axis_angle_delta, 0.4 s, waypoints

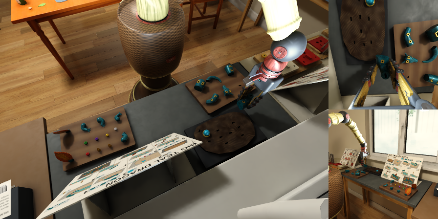R 666 61 92, -1 0 -100, -99 15 1, 35. Camera 806 -441 694, -43 27 -86, 56 83 -2

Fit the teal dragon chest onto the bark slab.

position: 5.6 -6.6 -0.7; rotation: -0.01 -0.08 1.00 10.9; gripper: 2.5
